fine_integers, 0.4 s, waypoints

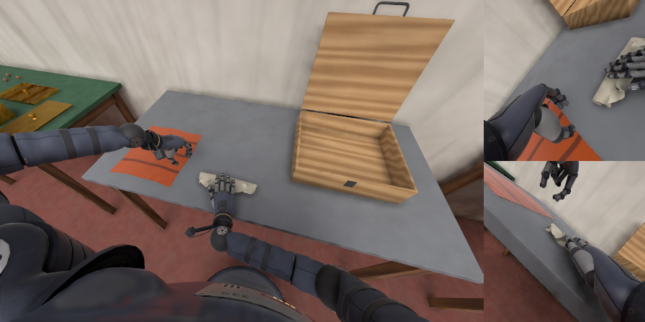R 409 185 762, 44 15 -88, 84 28 47, 29, tips 55 104 75, 26 144 97, 4 153 102, -17 145 98, -40 123 85. L 487 369 890, 0 0 -100, -90 43 0, 40, tips 15 -19 124, 23 -75 125, 6 -75 125, -10 -40 66, -21 -39 60. Base. Head 15 52. Camera 123 20 1438, 60 16 -79, 26 -97 0
40859,18462,76183,16378,22717,5627,2939,5499,10389,7458,2641,14352,9680,431,15303,10170,-1746,14460,9759,-4004,12274,8520,48670,36934,89006,-16758,26535,-37,4011,1503,-1949,12420,2345,-7459,12526,641,-7461,12508,-996,-3986,6636,-2111,-3894,5969,0,0,0,2604,9069

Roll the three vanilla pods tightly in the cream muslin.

44024,18589,75331,16371,22742,5623,2920,5509,10383,7460,2633,14350,9684,423,15306,10165,-1749,14424,9788,-4007,12276,8516,48663,36915,88997,-16762,26536,-36,4056,1492,-1961,12420,2324,-7444,12506,615,-7484,12517,-1002,-3977,6632,-2084,-3891,5969,1,-1,0,2590,9054
